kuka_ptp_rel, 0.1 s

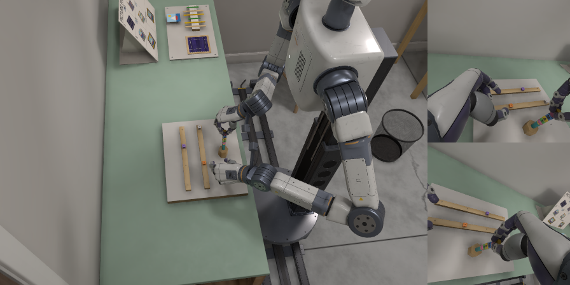R joints 6 6 -62 119 -31 -111 74, 339 -3 187, 0 1 -100, 91 -42 0, 2, tips 15 38 124, 23 52 125, 6 59 125, -10 42 56, -22 42 51. L joints -20 45 -21 124 33 -27 58, 381 132 192, 7 -74 -67, -100 -10 0, 20, tips 15 -22 124, 15 -71 126, 6 -43 74, -10 -41 66, -21 -39 59. Torso joints 895. Base. Camera 541 828 1388, -10 -55 -83, -99 14 3

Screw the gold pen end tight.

R: PTP_REL {A1 0.18, A2 0.78, A3 -0.28, A4 0.52, A5 0.57, A6 0.78, A7 -0.94}
R: GRIP(0.0)
R: SET_thumb({thumb_x 0.5, thumb_y -5.6, thumb_z 1.5})
R: SET_index({index_x 0.1, index_y 2.0, index_z 0.5})
R: SET_middle({middle_x 0.0, middle_y 4.0, middle_z 1.5})
L: PTP_REL {A1 0.04, A2 -0.16, A3 -0.02, A4 0.05, A5 -0.15, A6 -0.19, A7 0.02}
L: GRIP(20.0)
